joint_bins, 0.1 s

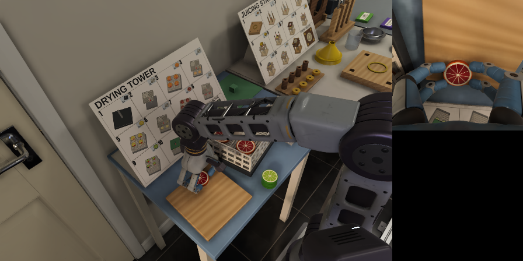R joints -14 -3 117 0 65 -84, 671 95 815, 1 0 -100, -15 99 0, 39, tips 19 -28 131, 18 28 131, -18 29 131, -18 -28 131. Torso joints 80. Camera 301 393 1538, 52 -44 -73, -71 -70 -9

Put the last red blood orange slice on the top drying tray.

128 127 125 128 133 128 48 128 129 127 128 128 127 128 126 127 128 130 127 128
